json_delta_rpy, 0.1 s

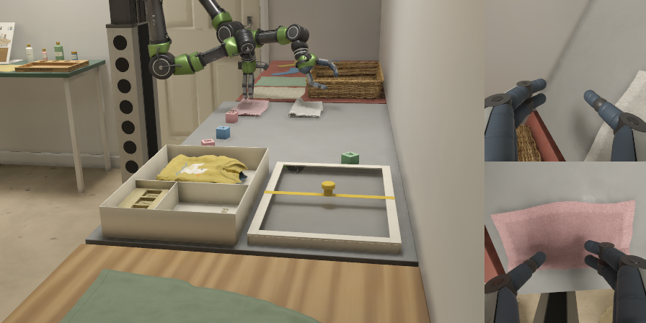R 429 -87 71, 0 0 -100, 2 -100 0, 53, tips 0 -36 146, 12 35 146, -12 35 147. L 759 -99 134, 80 -23 -55, -59 -42 -69, 53, tips 0 35 145, 12 -35 147, -12 -35 147. Base. Camera 901 -2370 560, -21 92 -32, 98 21 -3

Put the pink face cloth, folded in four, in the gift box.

{"right": {"grip": 0.43}, "left": {"position": {"x": -1.8, "y": 2.9, "z": -3.8}, "rotation": {"roll": -1.3, "pitch": 2.3, "yaw": 2.8}}}
